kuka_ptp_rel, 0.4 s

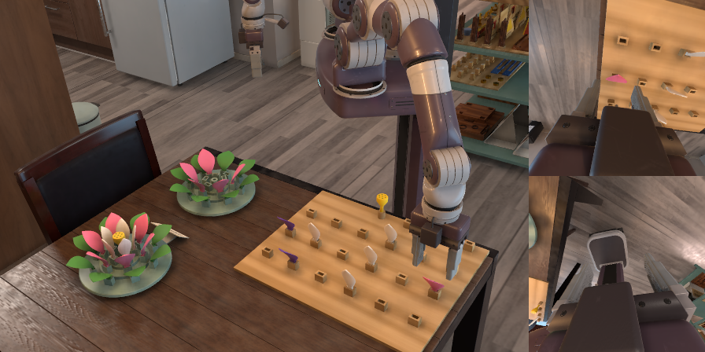R joints -11 5 24 126 0 26 11, 322 -136 212, 0 0 -100, 0 -100 0, 94. L joints 101 49 17 76 0 39 -49, -27 654 105, 0 -1 -100, 79 -62 1, 58. Torso joints 710. Base. Camera 239 1498 872, 5 -84 -54, -100 -1 -7

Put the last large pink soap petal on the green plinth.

L: PTP_REL {A1 -0.10, A2 3.81, A3 0.93, A4 -2.01, A5 0.02, A6 -2.95, A7 0.33}
